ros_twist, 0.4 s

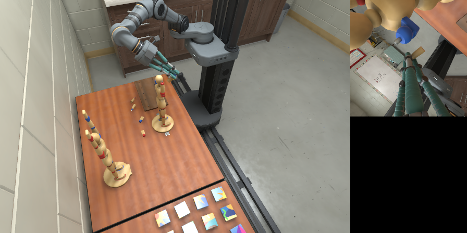R 389 347 277, -68 39 -62, 62 -16 -77, 16. Base. Camera 666 1048 920, -23 -56 -79, -93 37 0

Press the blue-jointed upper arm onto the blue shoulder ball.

twist: {linear: {x: 0.157, y: 0.000, z: 0.157}, angular: {x: 0.49, y: 0.94, z: -0.80}}
gripper: {position: 0.000}
cmd_vel: {linear: {x: 0.000, y: 0.000}, angular: {z: 0.000}}
